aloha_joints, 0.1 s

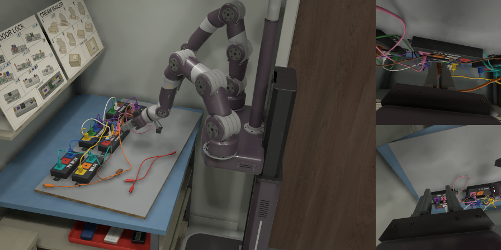R joints 17 -4 10 138 8 22 -20, 335 -260 208, 25 -2 -97, 8 100 0, 36. L joints -38 31 37 96 43 -41 -14, 516 -41 93, 81 -6 -59, 9 100 1, 11. Torso joints 746. Base. Camera -17 1504 1074, 13 -85 -51, -98 -19 6
[-0.664, 0.536, 0.643, 1.683, 0.743, -0.724, -0.248, 0.12, 0.295, -0.072, 0.174, 2.408, 0.145, 0.382, -0.342, 0.38, 0.746, 0.000, 0.000, 0.000]

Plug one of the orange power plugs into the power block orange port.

[-0.650, 0.582, 0.630, 1.641, 0.745, -0.704, -0.268, 0.00, 0.295, -0.072, 0.174, 2.408, 0.145, 0.382, -0.343, 0.38, 0.746, 0.000, 0.000, 0.000]
